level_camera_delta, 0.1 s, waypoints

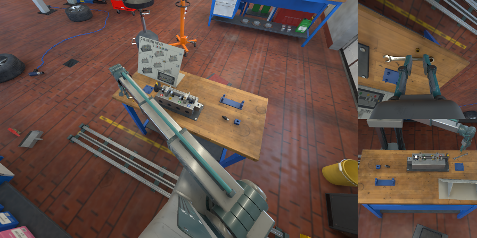R -375 712 619, 0 100 0, -100 0 -3, 26. Base. Head 27 60. Camera 777, 0 87 50, 100 0 0

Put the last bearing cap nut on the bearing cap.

R501503500500499500500 B500500500 E496500
